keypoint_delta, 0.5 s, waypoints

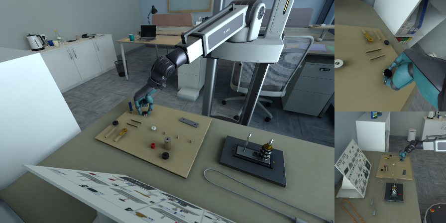R -132 419 580, 1 100 -9, -100 0 -6, 7, tips 15 29 122, 15 67 123, 6 36 85, -8 31 77, -18 32 69. Base. Camera 443, -3 59 81, 100 6 0

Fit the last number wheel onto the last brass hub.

R518477486495501503510501500t501506499i501496499m500497493r500498493l502499493 B500500500
